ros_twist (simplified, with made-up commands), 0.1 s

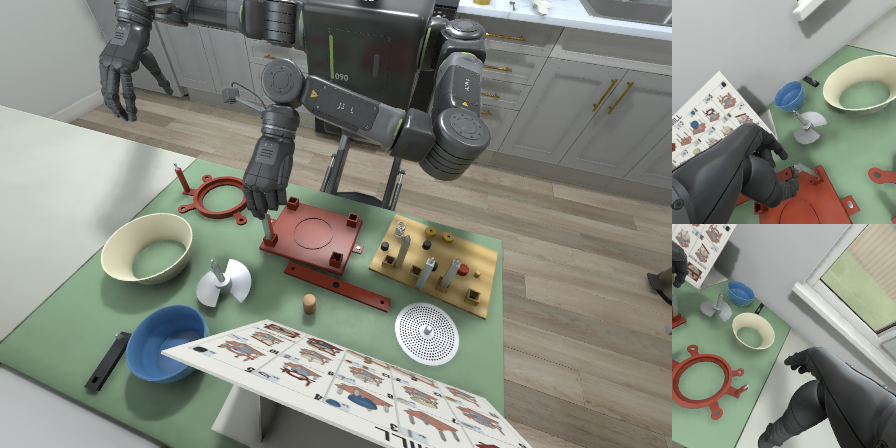R 413 -375 231, 0 0 -100, 100 -1 0, 96, tips 15 -12 123, 21 106 124, 4 106 125, -13 107 122, -28 104 102. L 521 -57 132, 2 0 -100, -100 -3 -2, 18, tips 16 -24 125, 16 -70 125, 6 -43 74, -10 -41 66, -21 -39 60. Base. Camera 866 191 562, -62 -19 -76, -32 95 3

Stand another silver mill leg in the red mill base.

right_twist: {linear: {x: 0.000, y: 0.000, z: 0.000}, angular: {x: 0.00, y: 0.00, z: 0.00}}
right_gripper: {position: 0.096}
right_thumb: {thumb_x: 0.000, thumb_y: 0.000, thumb_z: 0.000}
right_index: {index_x: 0.000, index_y: 0.000, index_z: 0.000}
right_middle: {middle_x: 0.000, middle_y: 0.000, middle_z: 0.000}
right_ring: {ring_x: 0.000, ring_y: 0.000, ring_z: 0.000}
right_little: {little_x: 0.000, little_y: 0.000, little_z: 0.000}
left_twist: {linear: {x: -0.027, y: 0.189, z: 0.011}, angular: {x: 0.01, y: 0.00, z: 0.04}}
left_gripper: {position: 0.018}
left_thumb: {thumb_x: 0.000, thumb_y: 0.000, thumb_z: 0.000}
left_index: {index_x: 0.000, index_y: 0.000, index_z: 0.000}
left_middle: {middle_x: 0.000, middle_y: 0.000, middle_z: 0.000}
left_ring: {ring_x: 0.000, ring_y: 0.000, ring_z: 0.000}
left_little: {little_x: 0.000, little_y: 0.000, little_z: 0.000}
cmd_vel: {linear: {x: 0.000, y: 0.000}, angular: {z: 0.00}}
